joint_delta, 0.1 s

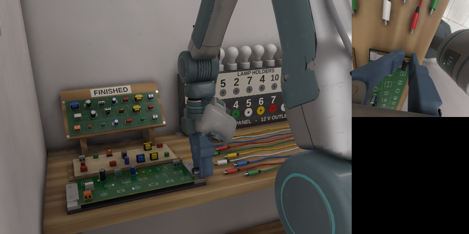R joints 19 20 124 0 44 -89, 406 -131 29, -13 4 -99, -93 33 14, 15. Torso joints 41. Base. Camera -98 347 398, 75 -58 -32, -62 -78 -3

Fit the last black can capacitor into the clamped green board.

R499497499500504501498 B500500500
